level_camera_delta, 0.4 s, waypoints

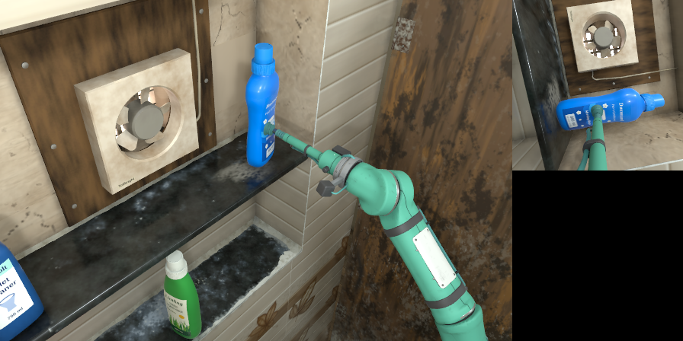R 29 526 824, -72 -3 70, 2 -100 -2, 0. Camera 1009, 0 62 78, 100 -1 0

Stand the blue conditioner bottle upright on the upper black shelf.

R498500501501500500500
